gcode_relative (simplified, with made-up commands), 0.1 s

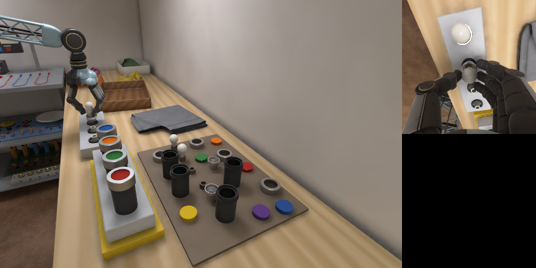R 734 23 913, 1 0 -100, 32 -95 0, 29, tips 0 -27 176, 30 24 177, 0 25 178, -30 24 177. Camera -123 -554 1279, 88 9 -46, 11 -99 2

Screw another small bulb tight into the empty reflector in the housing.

G91 G1 X0.8 Y1.0 Z0.1 A0.0 B0.0 C-3.5 S14.4
M100 (thumb) 0.0 2.8 -1.0
M100 (index) 0.0 -2.1 0.0
M100 (middle) 0.0 -1.8 -1.2
M100 (ring) 0.0 -1.1 0.1
